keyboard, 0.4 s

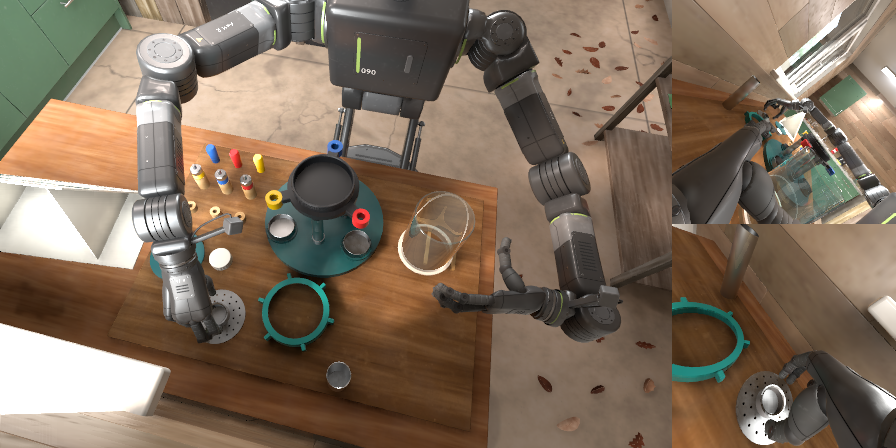R -230 697 163, -1 100 0, 19 1 -98, 59, tips 15 9 125, 24 83 125, 6 83 126, -10 40 67, -21 39 59. L 252 613 239, -55 0 83, 83 0 55, 96, tips 15 35 107, 21 -129 108, 4 -129 109, -13 -130 106, -31 -124 84. Base. Camera 755, 1 89 45, 100 -1 0

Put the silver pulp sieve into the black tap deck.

R> f22 x14 thumb 0 4 0 index 0 -6 0 middle 0 -6 0
